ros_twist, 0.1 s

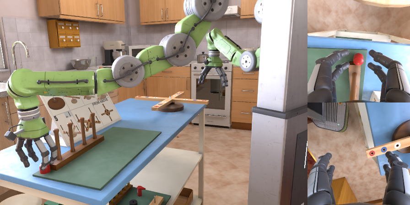R 454 -263 979, 1 3 -100, 97 23 2, 126, tips 18 -74 147, 18 74 147, -18 74 147, -18 -74 147. L 315 701 852, 2 -5 -100, 84 54 -1, 48, tips 19 32 147, 18 -32 146, -18 -32 147, -18 32 146. Base. Camera -521 837 1209, 80 -56 -22, -58 -81 -3

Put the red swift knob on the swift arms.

right_twist: {linear: {x: 0.000, y: 0.000, z: 0.000}, angular: {x: 0.00, y: 0.00, z: 0.00}}
right_gripper: {position: 0.126}
right_thumb: {thumb_x: 0.000, thumb_y: 0.000, thumb_z: 0.000}
right_index: {index_x: 0.000, index_y: 0.000, index_z: 0.000}
right_middle: {middle_x: 0.000, middle_y: 0.000, middle_z: 0.000}
right_ring: {ring_x: 0.000, ring_y: 0.000, ring_z: 0.000}
left_twist: {linear: {x: -0.004, y: -0.005, z: -0.056}, angular: {x: 0.00, y: 0.00, z: 0.00}}
left_gripper: {position: 0.048}
left_thumb: {thumb_x: 0.000, thumb_y: 0.000, thumb_z: 0.000}
left_index: {index_x: 0.000, index_y: 0.000, index_z: 0.000}
left_middle: {middle_x: 0.000, middle_y: 0.000, middle_z: 0.000}
left_ring: {ring_x: 0.000, ring_y: 0.000, ring_z: 0.000}
cmd_vel: {linear: {x: 0.000, y: 0.000}, angular: {z: 0.00}}
